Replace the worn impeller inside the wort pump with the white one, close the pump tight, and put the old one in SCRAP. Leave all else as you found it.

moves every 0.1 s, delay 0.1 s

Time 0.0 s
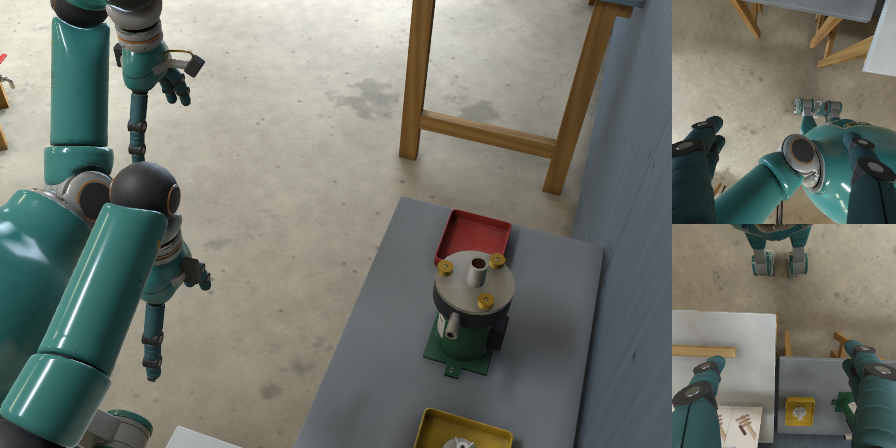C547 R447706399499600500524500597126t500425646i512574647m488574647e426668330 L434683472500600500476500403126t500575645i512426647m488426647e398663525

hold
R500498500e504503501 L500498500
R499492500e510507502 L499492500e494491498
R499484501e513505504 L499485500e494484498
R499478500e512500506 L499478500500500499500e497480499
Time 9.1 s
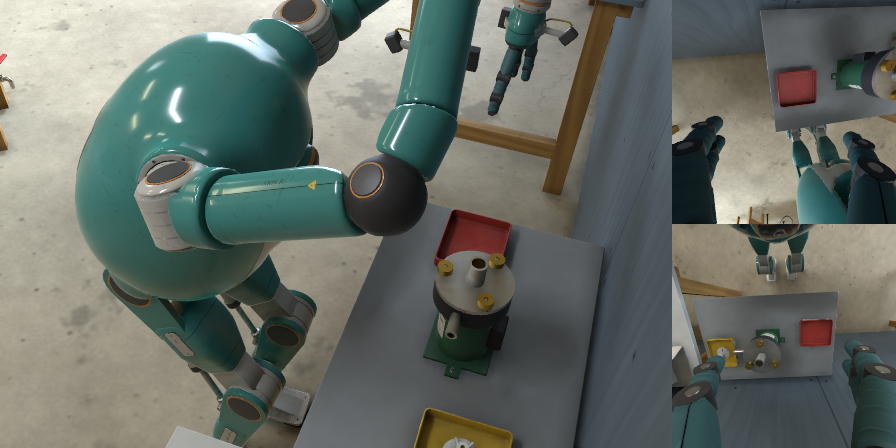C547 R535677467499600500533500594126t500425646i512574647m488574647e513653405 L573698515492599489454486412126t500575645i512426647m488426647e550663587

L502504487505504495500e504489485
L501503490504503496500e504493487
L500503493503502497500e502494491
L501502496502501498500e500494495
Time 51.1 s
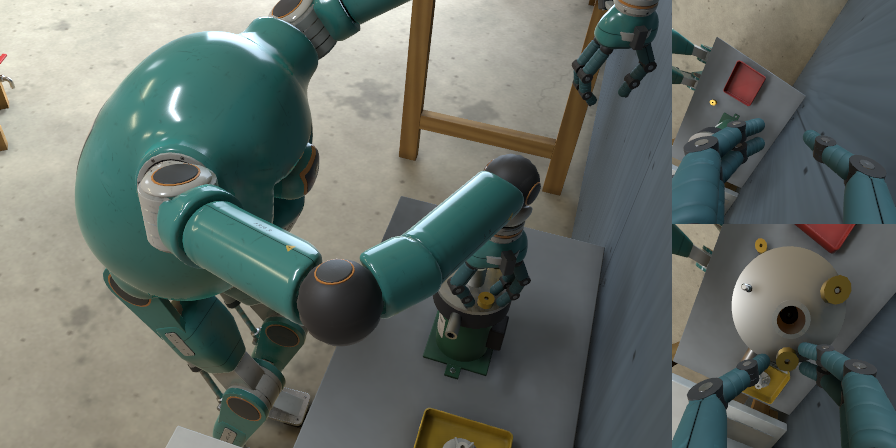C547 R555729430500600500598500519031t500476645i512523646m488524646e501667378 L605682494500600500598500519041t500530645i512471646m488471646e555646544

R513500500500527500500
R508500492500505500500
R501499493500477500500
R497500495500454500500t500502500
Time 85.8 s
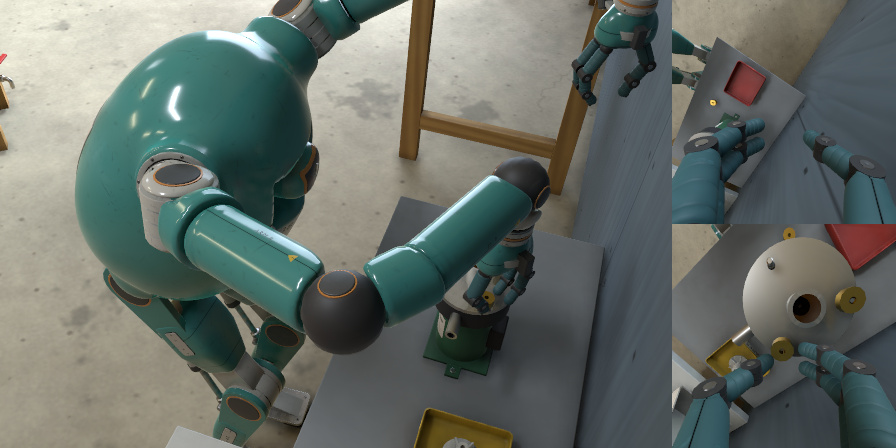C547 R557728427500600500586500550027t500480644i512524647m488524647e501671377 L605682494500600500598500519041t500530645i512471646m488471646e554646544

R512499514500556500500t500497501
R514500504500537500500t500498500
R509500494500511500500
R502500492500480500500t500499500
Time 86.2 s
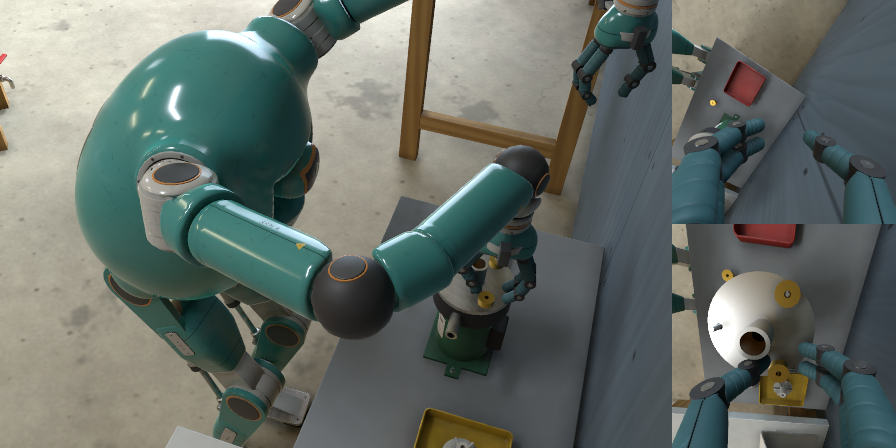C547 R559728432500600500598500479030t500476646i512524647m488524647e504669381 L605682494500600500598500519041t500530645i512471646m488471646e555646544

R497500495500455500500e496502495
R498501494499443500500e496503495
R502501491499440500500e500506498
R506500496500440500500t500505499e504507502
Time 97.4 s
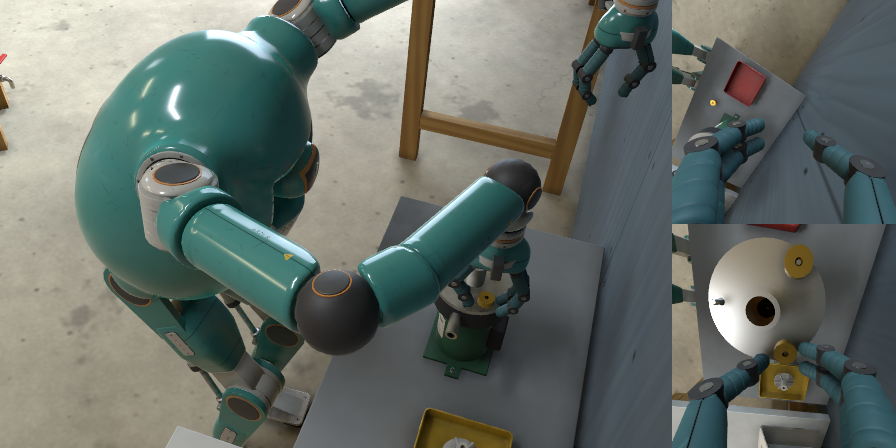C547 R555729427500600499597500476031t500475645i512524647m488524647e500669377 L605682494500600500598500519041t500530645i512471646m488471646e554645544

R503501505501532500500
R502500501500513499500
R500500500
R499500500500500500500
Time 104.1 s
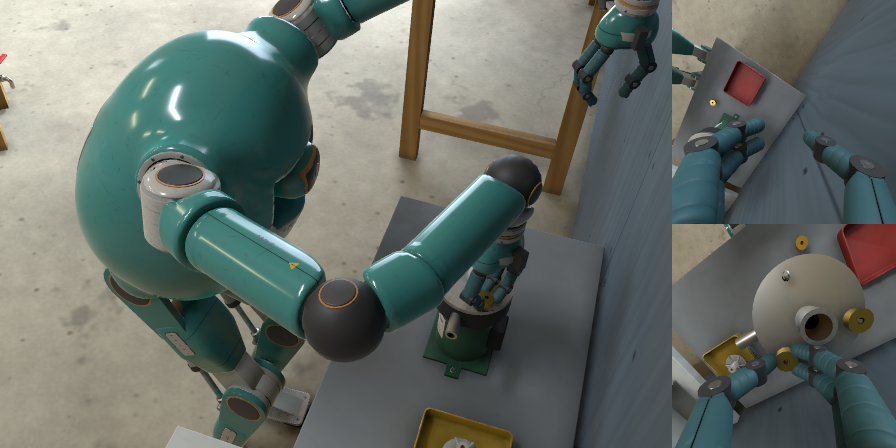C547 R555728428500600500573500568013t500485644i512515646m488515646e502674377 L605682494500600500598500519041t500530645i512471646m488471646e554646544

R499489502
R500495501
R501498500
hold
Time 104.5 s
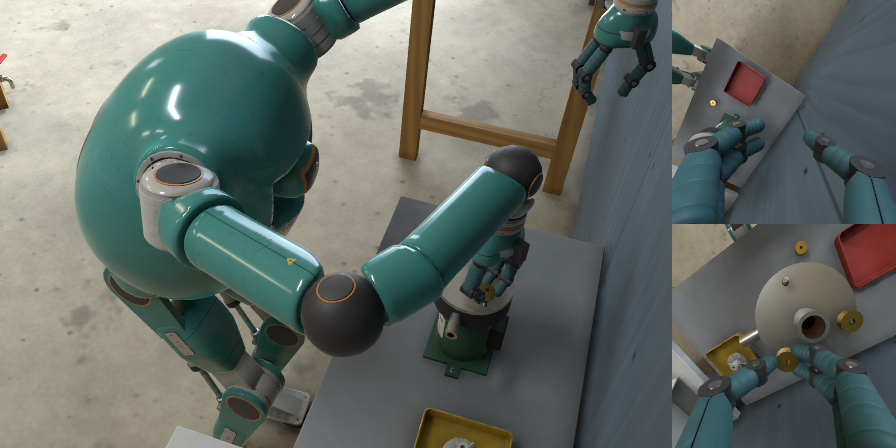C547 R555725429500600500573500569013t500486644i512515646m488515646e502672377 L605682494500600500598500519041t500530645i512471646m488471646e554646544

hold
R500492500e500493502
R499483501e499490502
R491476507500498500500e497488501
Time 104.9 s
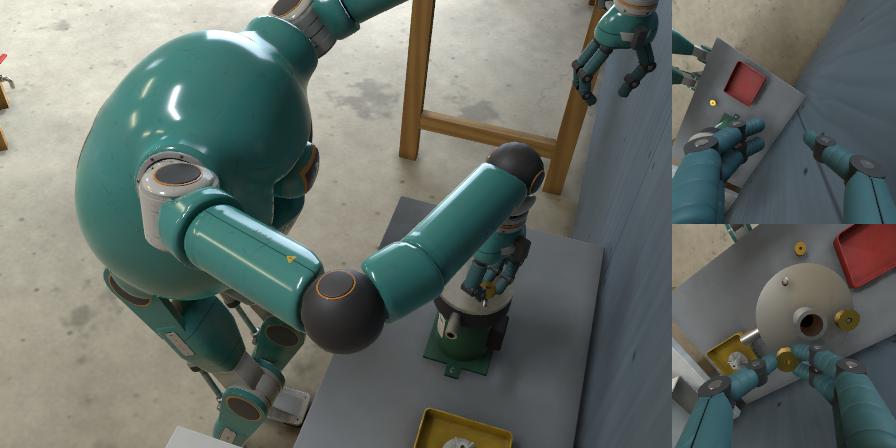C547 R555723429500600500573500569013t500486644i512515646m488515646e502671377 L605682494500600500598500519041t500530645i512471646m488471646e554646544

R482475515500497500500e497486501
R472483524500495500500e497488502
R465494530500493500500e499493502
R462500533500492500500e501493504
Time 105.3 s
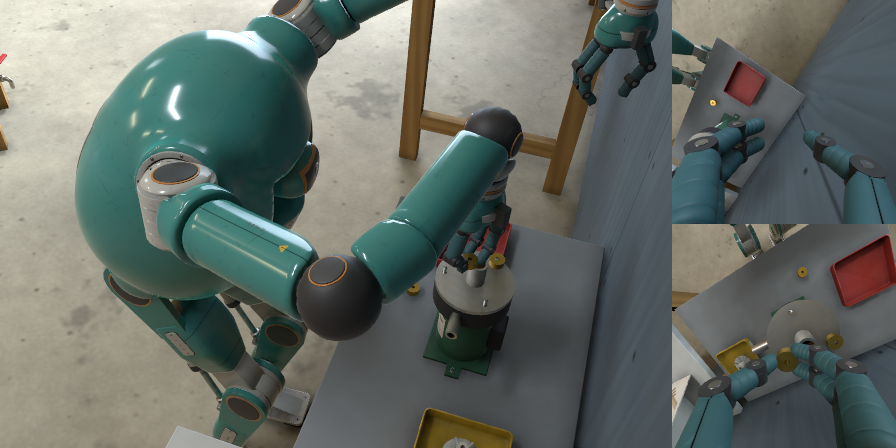C547 R546715436500600500568500573013t500486644i512515646m488515646e500666378 L605682494500600500598500519041t500530645i512471646m488471646e554646544

R462503533501492501500
R463511531501492501500
R467521528500493501500
R477533520500496500500
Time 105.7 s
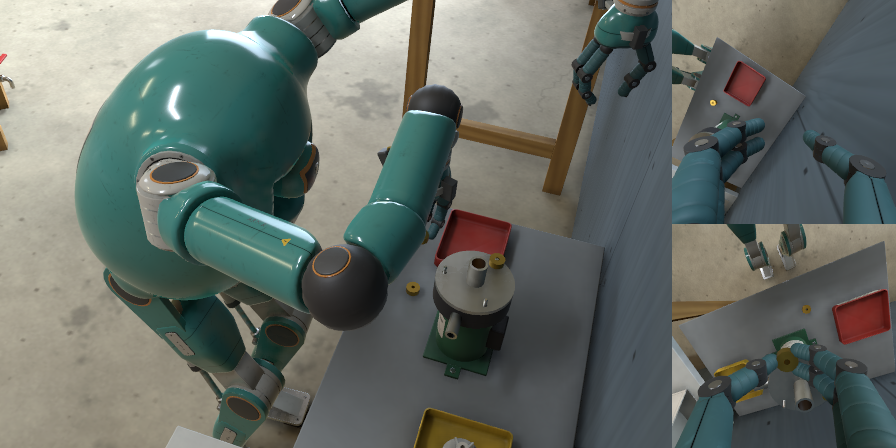C547 R529718450500600500559500581013t500486644i512515646m488515646e502664380 L605682494500600500598500519041t500530645i512471646m488471646e554646544

R486544513
R493549505t500518491i500483493m500485493e508523501
R498551501
R500551500
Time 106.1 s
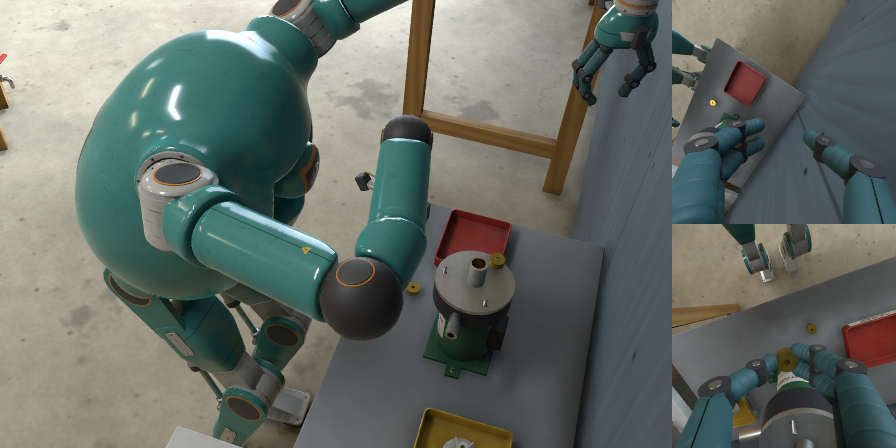C547 R524737455500600500558500582012t500486644i512515646m488515646e507672383 L605682494500600500598500519041t500530645i512471646m488471646e554646544

R500550500
R500547499500499500500
R500543499
R500533500
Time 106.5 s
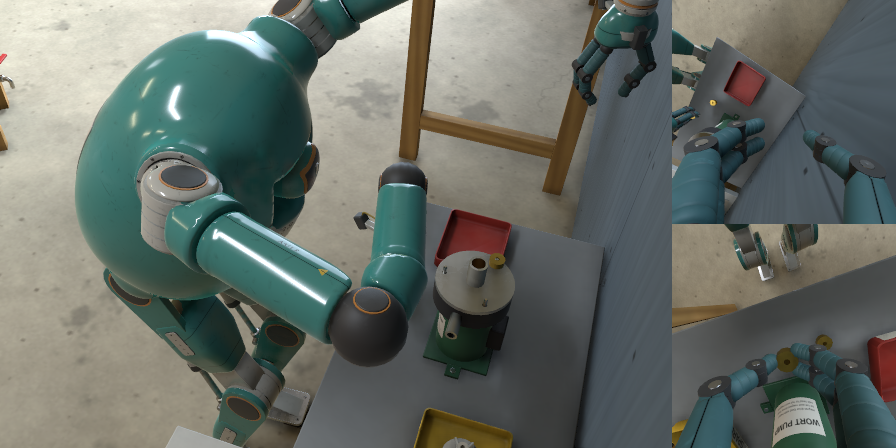C547 R523759455500600500557501582013t500486644i512515646m488515645e509686383 L605682494500600500598500519041t500530645i512471646m488471646e554646544

R500522500
R500516500
R500512500
R500507500
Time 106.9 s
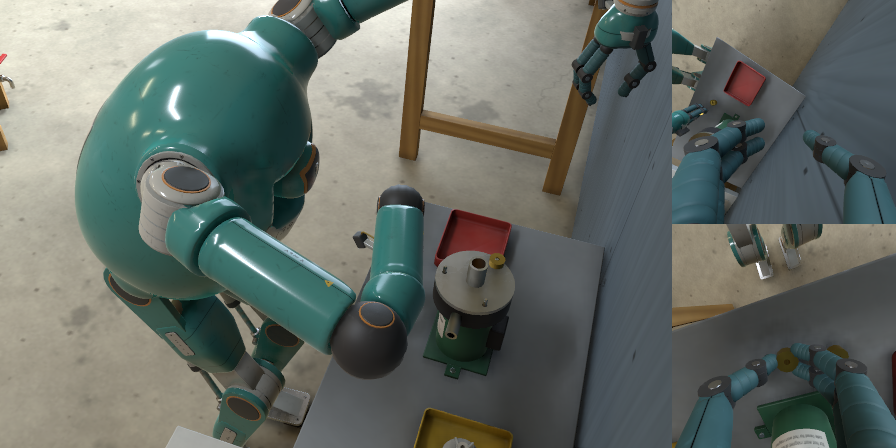C547 R524768455500600500557500582013t500486644i512515646m488515645e510693383 L605682494500600500598500519041t500530645i512471646m488471646e554646544

hold
R500500500
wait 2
R500502500
R500504500
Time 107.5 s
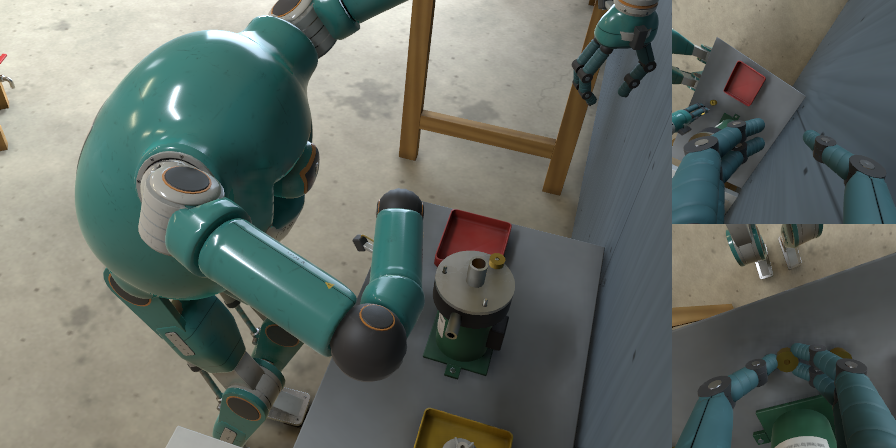C547 R524770455500600500557500582013t500486644i512515646m488515645e509695383 L605682494500600500598500519041t500530645i512471646m488471646e554646544

R500504500e501499501
R500504500
R500504500
R500505500
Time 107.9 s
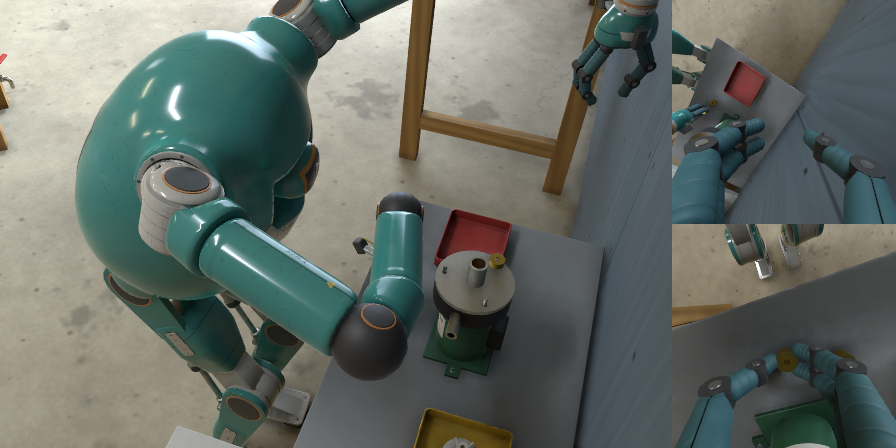C547 R524771455500600500557500582012t500486644i512515646m488515645e510695384 L605682494500600500598500519041t500530645i512471646m488471646e554646544

R500500500
hold
R500500500
hold
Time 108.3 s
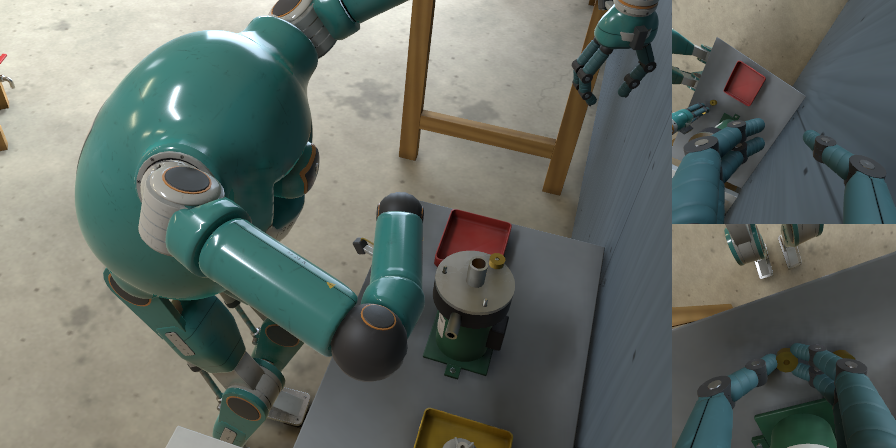C547 R524771455500600500557500582012t500485644i512515645m488515645e510695384 L605682494500600500598500519041t500530645i512471646m488471646e554646544

hold
hold
Rt500511496i500491497m500492497
R499500500500501500500t500501500i500499500m500499500
Rt500499500i500501500m500501500
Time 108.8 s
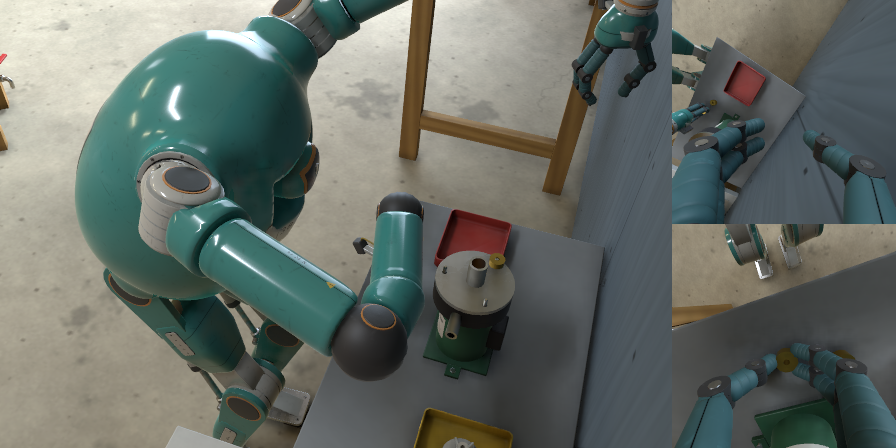C547 R524771455500600500557500582013t500485644i512515646m488515645e510695384 L605682494500600500598500519041t500530645i512471646m488471646e554646544

R500500500500500500500t500498500i500502500m500502500
Rt500497500i500503500m500503500
R501498501t500496500i500504500m500504500
R500494501i500504500
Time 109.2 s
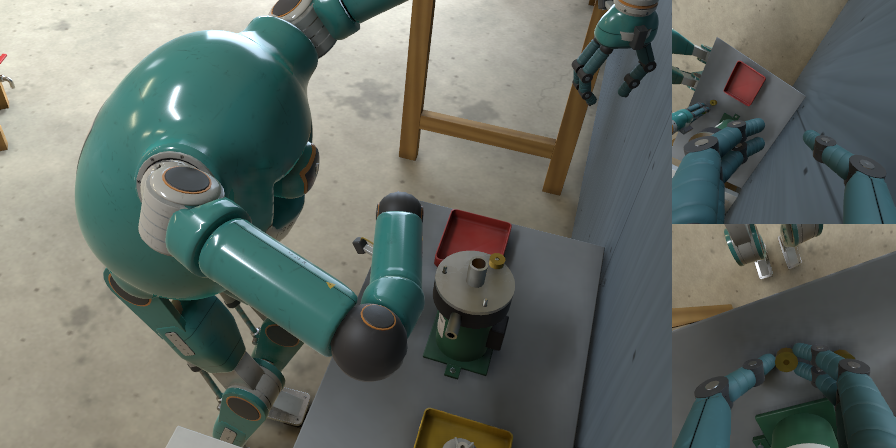C547 R523771455500600500557500582019t500482645i512518646m488518646e510695384 L605682494500600500598500519041t500530645i512471646m488471646e554646544

R500489500i500503500
R500484500t500497500i500503500m500502500
R500479500t500497501m500502501
R501466500t500497501m500502501
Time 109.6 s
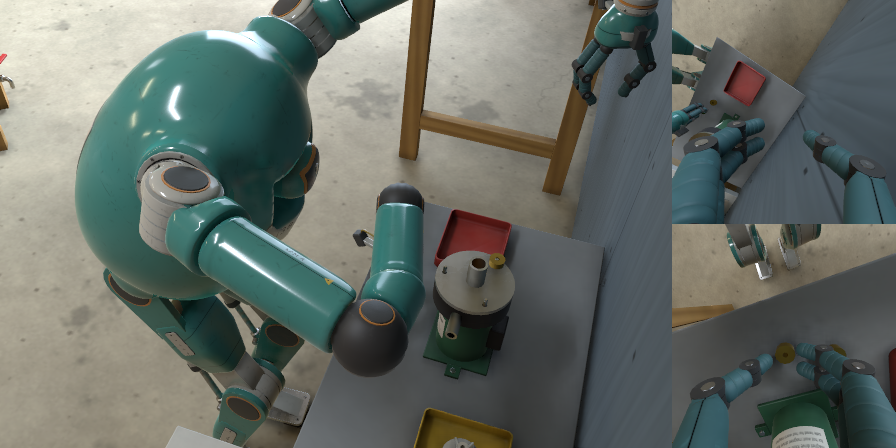C547 R523766455500600500557500582026t500478645i512522646m488521646e510692383 L605682494500600500598500519041t500530645i512471646m488471646e554646544

R501455500i500501501
R500448500
R499446500t500499500m500501500e494465498
R500444501e493463499
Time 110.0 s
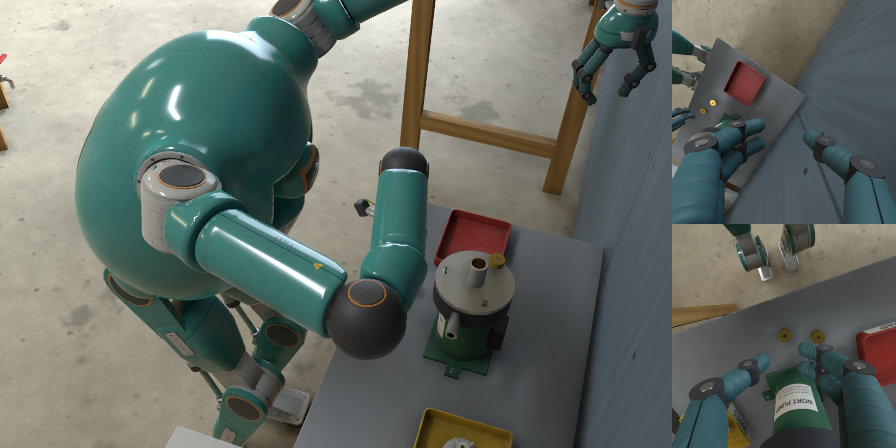C547 R524746455500600500557500582030t500476645i512523647m488523647e508682382 L605682494500600500598500519041t500530645i512471646m488471646e554646544

R503445500
R510449498500497501500
R518456497500492501500
R526468496500477500500
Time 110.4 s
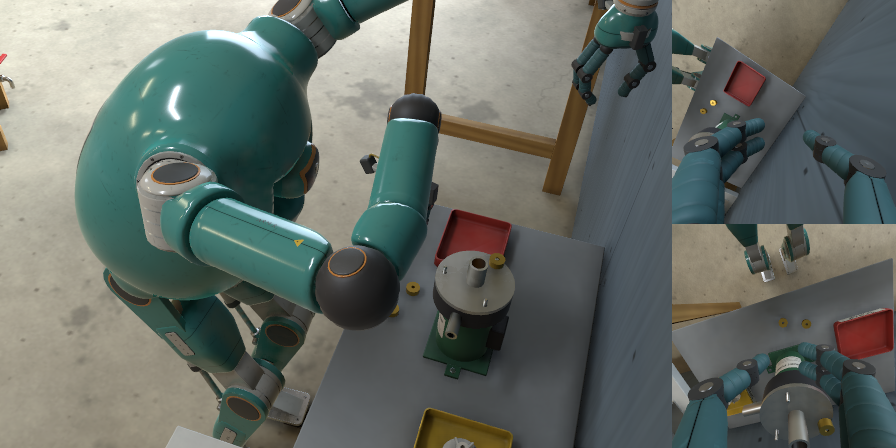C547 R526723454500600500554500584031t500475645i512523647m488524647e505668383 L605682494500600500598500519041t500530645i512471646m488471646e554646544

R532480494499462500500
R538491493499456500500e509508507
R543497493500454500500e511509510
R544500492499454500500e512509512
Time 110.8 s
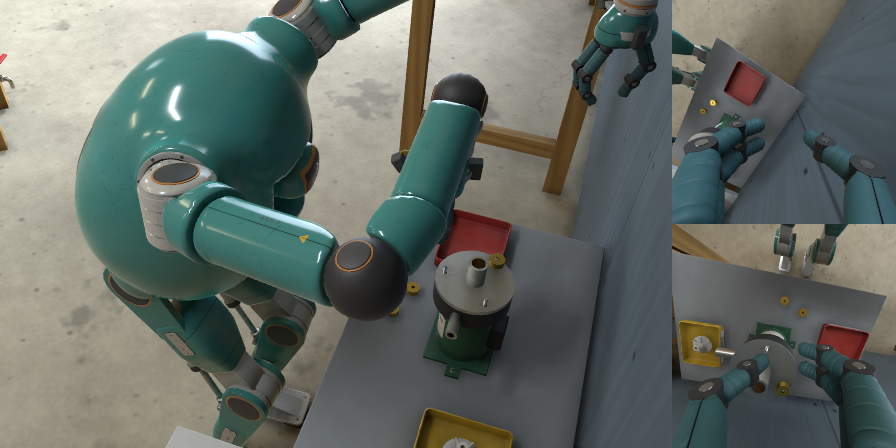C547 R541715452500600500502500600031t500475645i512523647m488524647e508667386 L605682494500600500598500519041t500530645i512471646m488471646e554646544

R545502491499455500500e513510514
R540510492500460500500e512514512
R532518494500468499500e510514510
R518525497499482499500
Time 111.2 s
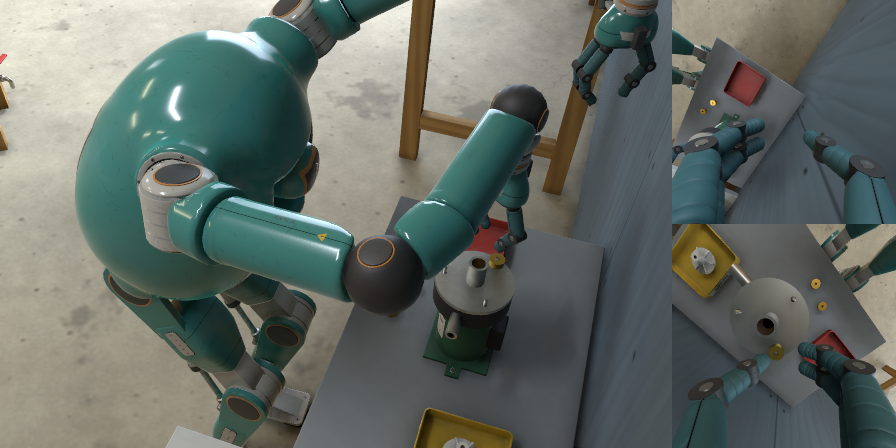C547 R560717449499600501444499583031t500475645i512523647m488524647e513672391 L605682494500600500598500519041t500530645i512471646m488471646e554646544

R506528499499493499500
R500524500
R499516500
R500509500
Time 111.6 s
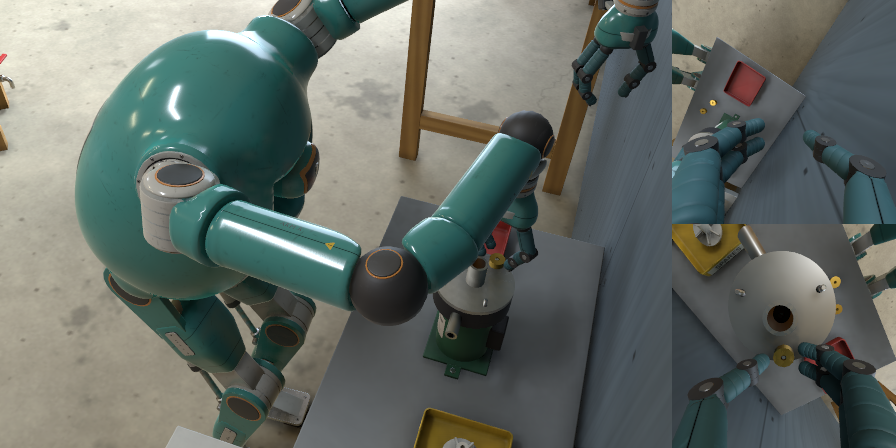C547 R563728448500600500435500576031t500475645i512523647m488524647e515678392 L605682494500600500598500519041t500530645i512471646m488471646e554646544

hold
hold
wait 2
R490499501501523500500
R483499503501543500500e494495492
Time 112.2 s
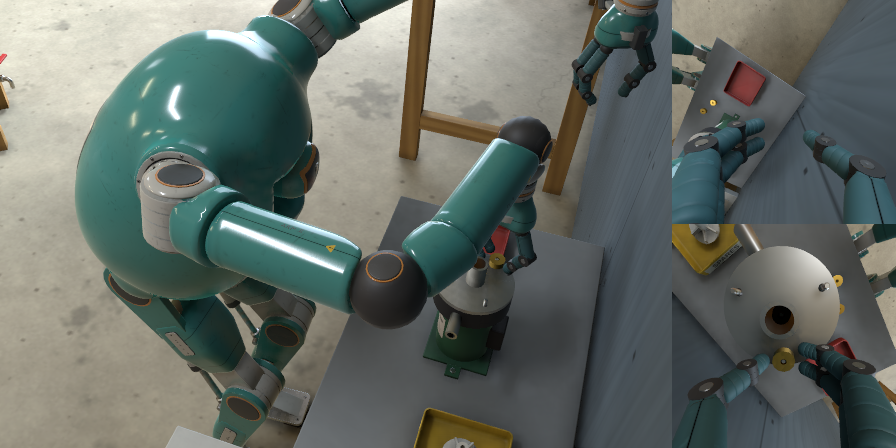C547 R563729448500600500435500576031t500475645i512523647m488524647e515680392 L605682494500600500598500519041t500530645i512471646m488471646e554646544

R490499506500532500500
R501499509500507500500
R506500505500477500500
R506500500500454500500
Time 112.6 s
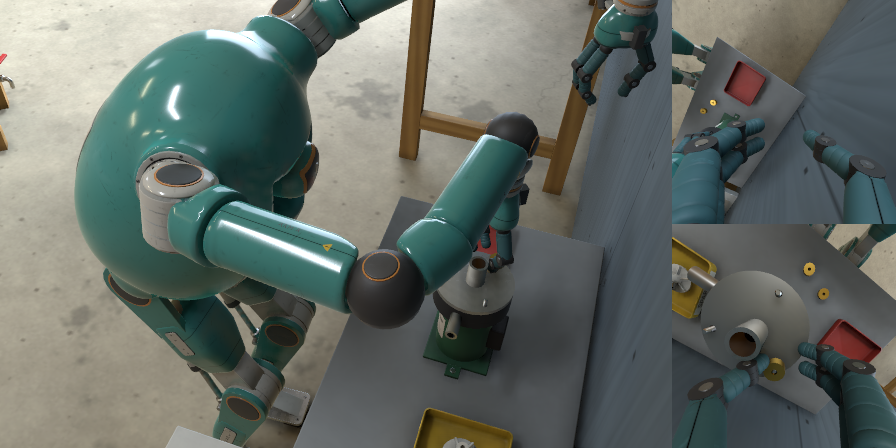C547 R559729451500600500469500595032t500474646i512523647m488524647e514678391 L605682494500600500598500519041t500530645i512471646m488471646e554645544

R504501501500442500500t500504499
R500501505500440501500t500506499e501502501
R494501506500439501500
R490500505500443501500t500509499
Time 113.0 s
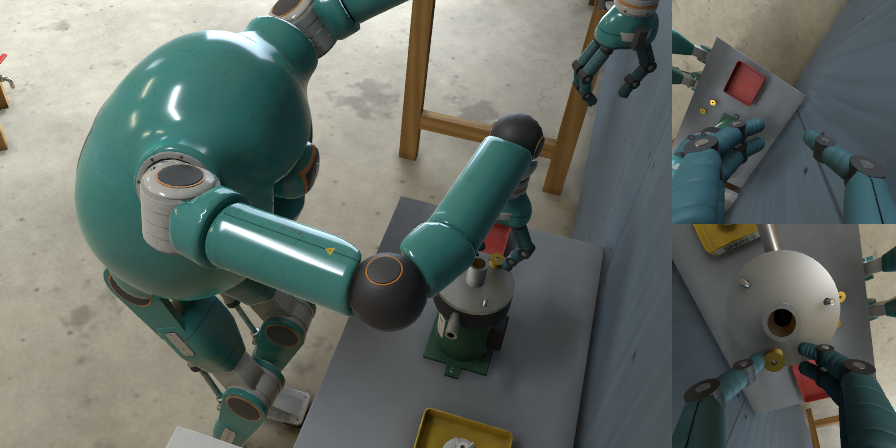C547 R560729450500600500412501548036t500470646i512523647m488524647e515680392 L605682494500600500598500519041t500530645i512471646m488471646e555646544

R492500507500463501500t500511498
R498501510500490501500t500513498
R511501503500522500500t500511497
R520500494500546500500e502496505
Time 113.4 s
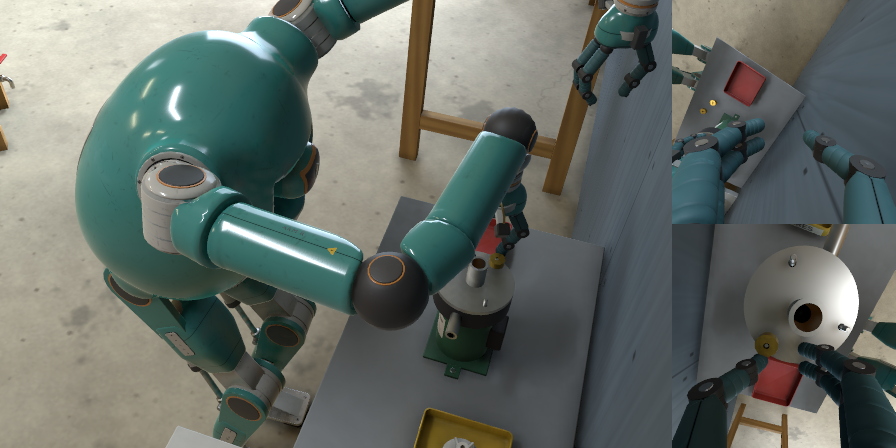C547 R558729453500600500400500498030t500476646i512523647m488524647e516681393 L605682494500600500598500519041t500530645i512471646m488471646e554646544

R513500484500557500500t500499500e496495495
R500500480500559499500t500497501e491493487
R487500489500558499500t500496501e489486486
R482499503501554499500t500496501e492484492
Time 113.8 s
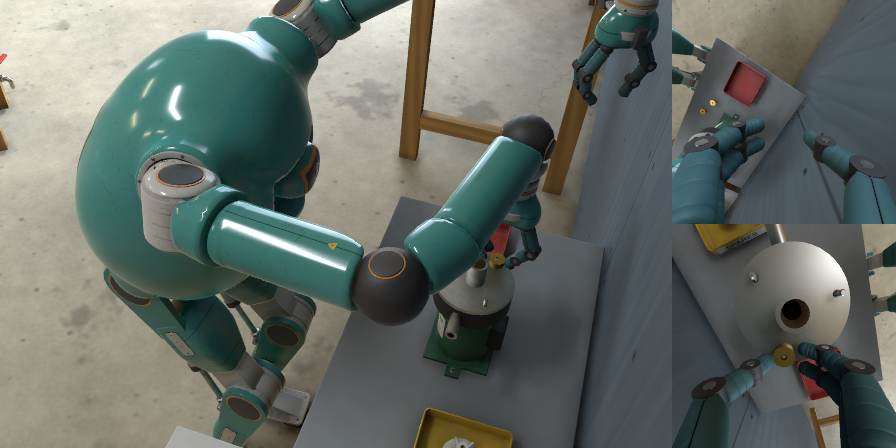C547 R563729448500600500427500568027t500480645i512523647m488524647e515679392 L605682494500600500598500519041t500530645i512471646m488471646e554646544

R489500511501535500500
R501500511500511500500
R506501505500481501500
R506500500500455500500
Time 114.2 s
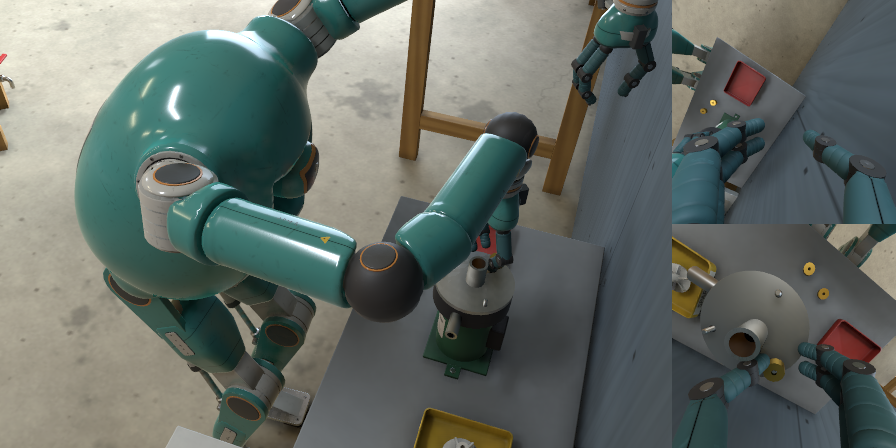C547 R559729451500600500470500595032t500475646i512523647m488524647e514675391 L605682494500600500598500519041t500530645i512471646m488471646e554646544

R504500501500443500500e502503502
R501501505500439501500t500505499e501503501
R495501506500439501500t500506499e501505500
R490501505500441501500t500508498e499506497
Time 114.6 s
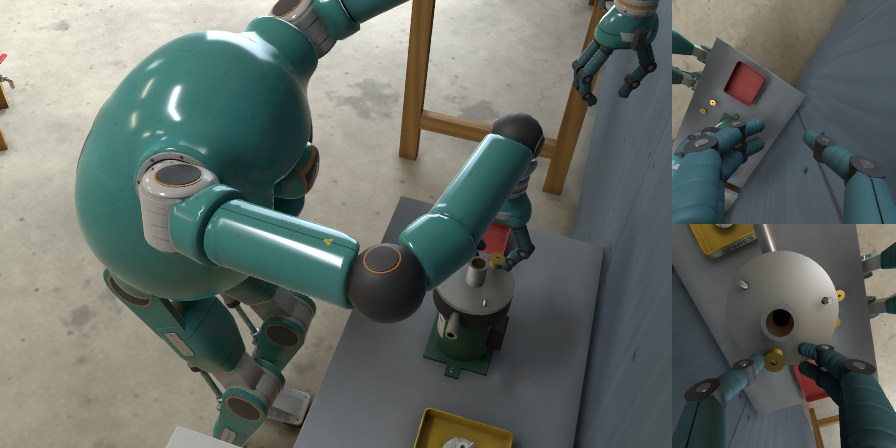C547 R560729450500600500414500550036t500470647i512523647m488524647e514676392 L605682494500600500598500519041t500530645i512471646m488471646e555646544

R491500507500461501500t500510498
R497500510500487501500t500512497
R510501504500518500500t500511498
R521500494500544500500
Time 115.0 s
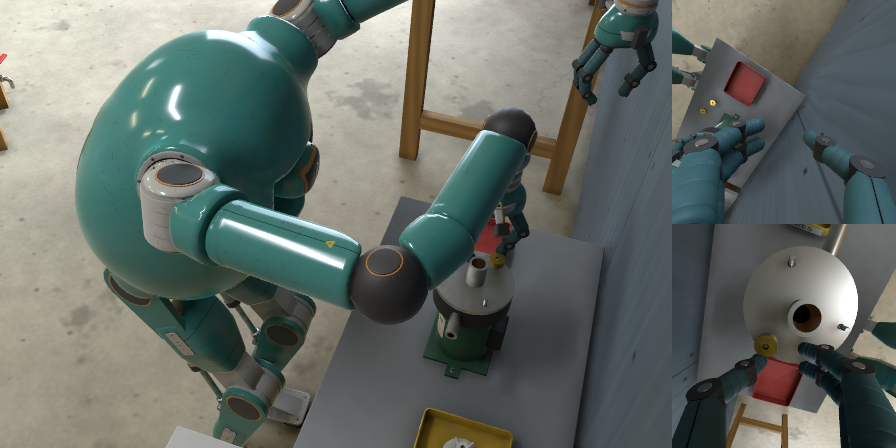C547 R558729453500600500400500498031t500475645i512523647m488524647e515678393 L605682494500600500598500519041t500530645i512471646m488471646e554646544

R514500485500556500500t500499501e498496498
R500500480500559499500t500496501e491494487
R488499489500558499500t500495501e490494486
R482500502501555499500e494494492
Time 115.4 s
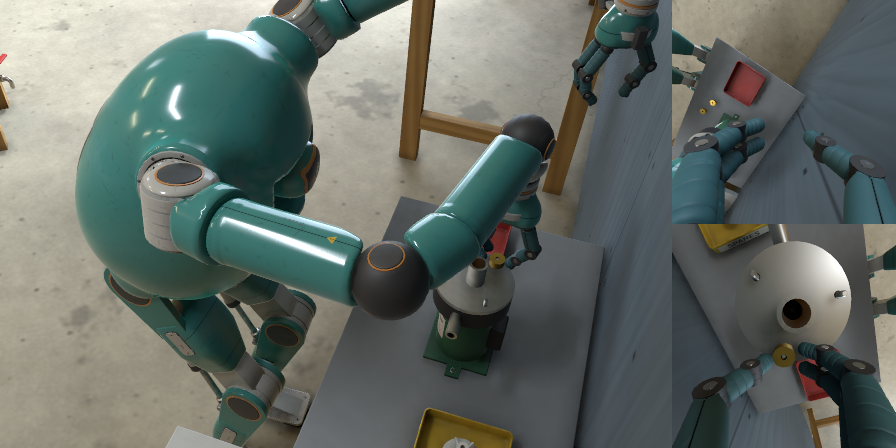C547 R563729448500600500425500567028t500479645i512523647m488524647e514676392 L605682494500600500598500519041t500530645i512471646m488471646e554645544

R489500510500537500500
R500500512500514500500
R506500506500484500500
R506500500500457500500
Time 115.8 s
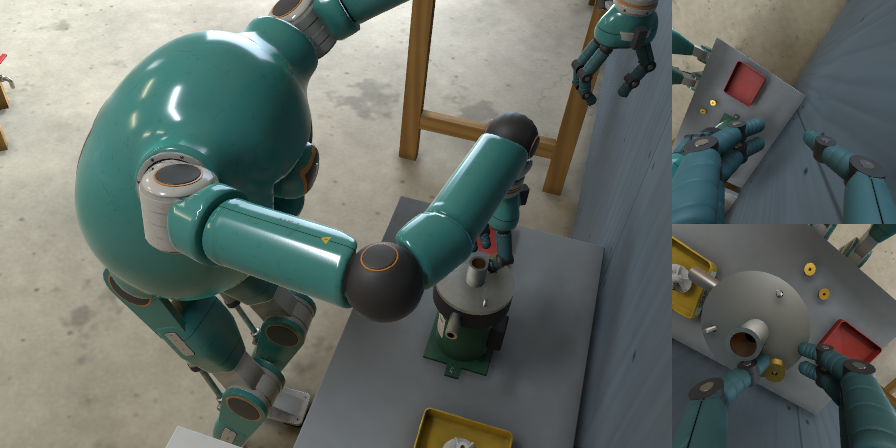C547 R559729451500600500471500596032t500474646i512523647m488524647e514675391 L605682494500600500598500519041t500530645i512471646m488471646e554646544

R504501501500443501500t500504499e502505502
R501501504500440501500t500505499e501503501
R496501505500438501500t500506499e500504499
R490501505500440501500t500508499e499506497
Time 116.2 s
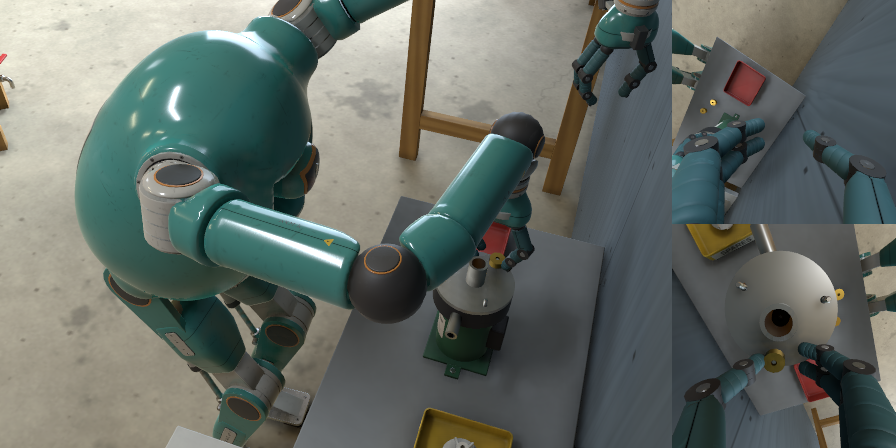C547 R560729450500600499415501552036t500470646i512523647m488524647e514676392 L605682494500600500598500519041t500530645i512471646m488471646e554646544

R491500508500460501500t500510498e501503501
R496501510t500512497
R508501505500515500500t500511497
R520500496501542500500t500507498
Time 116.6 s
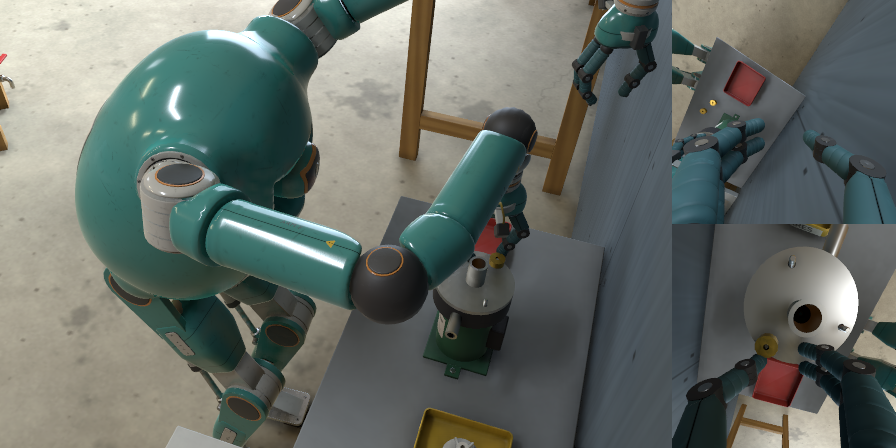C547 R558729453500600500400500497031t500475646i512523647m488524647e515678393 L605682494500600500598500519041t500530645i512471646m488471646e554646544

R516500486501555500500t500501500e499497499
R502500480500558500500t500498501e492495488
R489499487500559499500t500496501e490494486
R481500501500556499500t500496501e493494491
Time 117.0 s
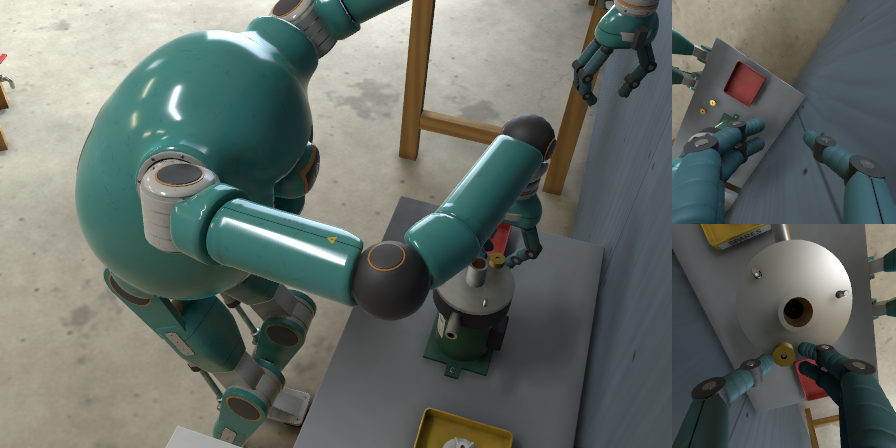C547 R563729448500600500424500565026t500480644i512523647m488524647e515677392 L605682494500600500598500519041t500530645i512471646m488471646e555646544

R488500510500539500500
R499502512
R505499507500486500500t500499500
R506500500500459500500
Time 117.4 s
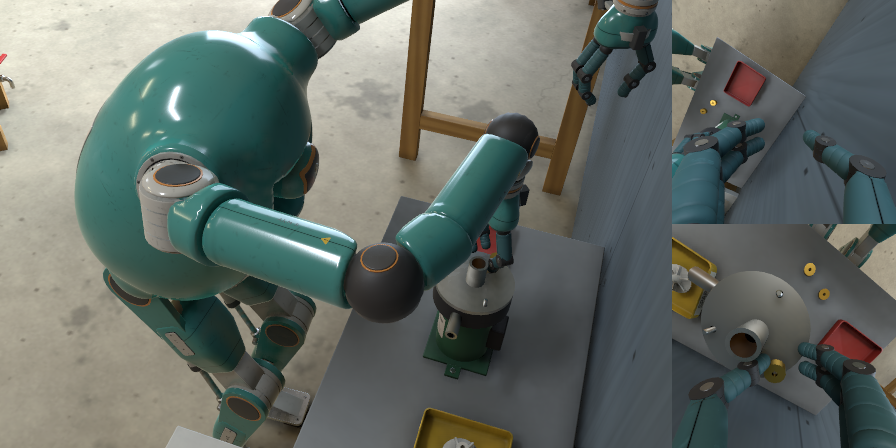C547 R559729450500600500471500596031t500475646i512523647m488524647e514675391 L605682494500600500598500519041t500530645i512471646m488471646e554646544

R505500500501444500500e501503501
R502500504500440500500
R496500506500439500500t500506499
R490501505500440501500t500508499
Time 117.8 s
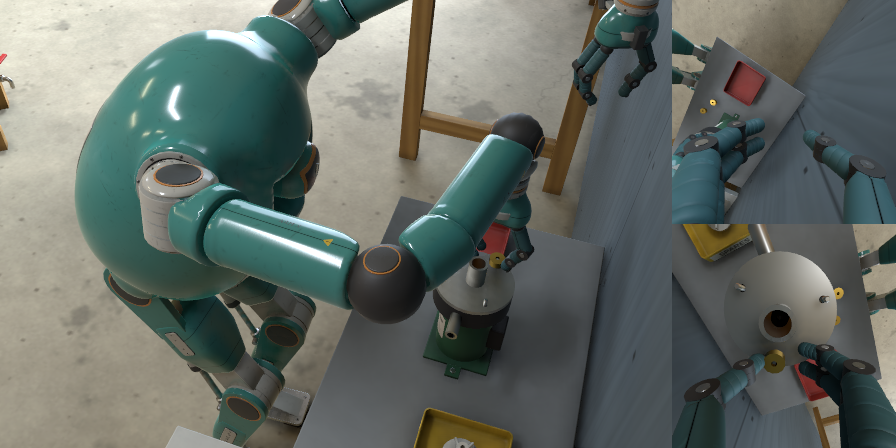C547 R560729450501600500416501554036t500470646i512523647m488524647e514676392 L605681494500600500598500519041t500530645i512471646m488471646e554645544

R491501507500457501500t500510498
R496501510500481501500t500512498
R507500506500512501500t500512498e505497509
R520500497500539500500t500508498e505495509
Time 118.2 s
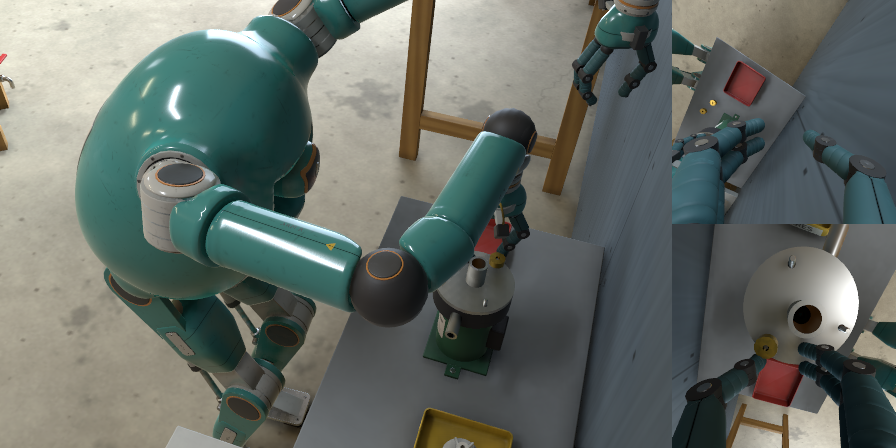C547 R558729453500600500400500497032t500474646i512523647m488524647e515679393 L605682494500600500598500519041t500530645i512471646m488471646e554645544

R519500494500537499500t500501500
R508500496500517500500t500497500
Rt500495501
hold
